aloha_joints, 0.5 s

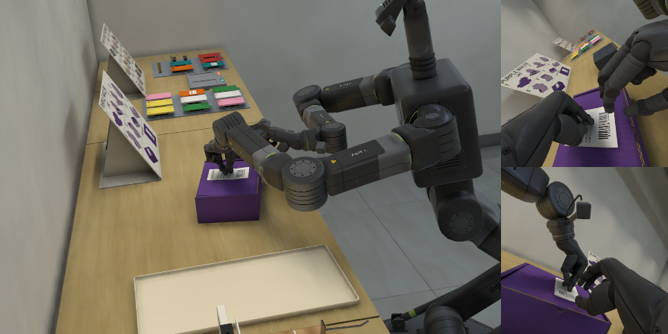R joints 83 26 -95 131 -16 -107 99, 502 -38 917, 77 6 -64, 64 -13 76, 16, tips 15 31 125, 24 62 125, 7 62 126, -10 40 66, -21 39 59. L joints 88 24 -72 82 89 -56 -11, 585 -27 888, 3 -19 -98, -43 88 -18, 0, tips 15 -50 117, 25 -48 125, 5 -38 118, -10 -41 60, -22 -40 55. Torso joints 184. Base. Camera 319 1759 1643, 10 -92 -38, -99 -8 -8
[1.543, 0.418, -1.254, 1.424, 1.557, -0.970, -0.190, 0.00, 0.015, -0.050, 0.117, 0.025, -0.048, 0.125, 0.005, -0.038, 0.118, -0.010, -0.041, 0.060, -0.022, -0.040, 0.055, 1.445, 0.451, -1.666, 2.281, -0.284, -1.871, 1.721, 0.17, 0.015, 0.031, 0.125, 0.024, 0.062, 0.125, 0.007, 0.062, 0.126, -0.010, 0.040, 0.066, -0.021, 0.039, 0.059, 0.184, 0.000, 0.000, 0.000]

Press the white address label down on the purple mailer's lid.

[1.588, 0.474, -1.286, 1.569, 1.527, -0.968, -0.042, 0.00, 0.010, -0.042, 0.119, 0.028, -0.055, 0.127, 0.000, -0.052, 0.127, -0.010, -0.041, 0.060, -0.021, -0.040, 0.055, 1.573, 0.776, -1.555, 2.404, -0.035, -1.578, 1.647, 0.17, 0.015, 0.031, 0.125, 0.024, 0.063, 0.126, 0.007, 0.063, 0.126, -0.010, 0.040, 0.066, -0.021, 0.040, 0.059, 0.184, 0.000, 0.000, 0.000]
